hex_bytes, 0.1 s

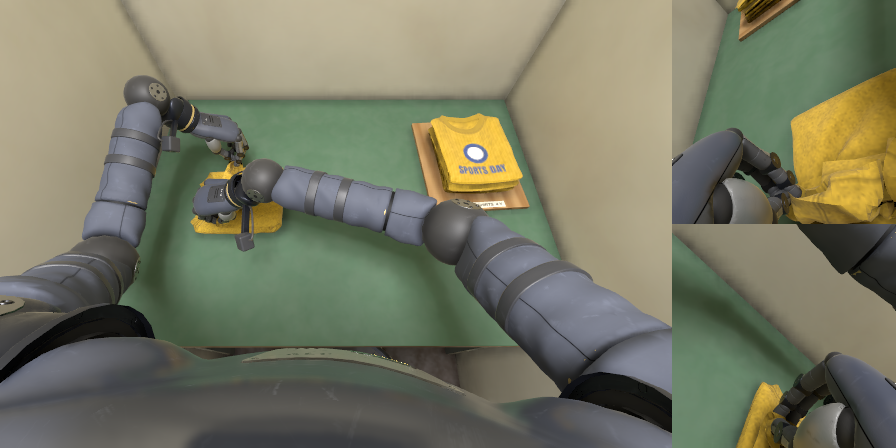R -254 588 307, -16 98 15, -99 -17 4, 0, tips 15 46 121, 18 61 125, 4 58 125, -13 53 121, -27 54 109. L -254 589 472, -6 100 -3, -94 -7 -35, 0, tips 12 -52 119, 23 -54 125, 4 -59 127, -12 -49 122, -28 -51 109. Base. Head 7 63. Camera 1425, 0 89 45, 100 0 0

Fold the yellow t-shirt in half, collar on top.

8068067FD7EC8027FBFFF800800800800800800800800800800800800800800800800800800800800800FFF800800800800800800800800800800800800800800800800800800800800
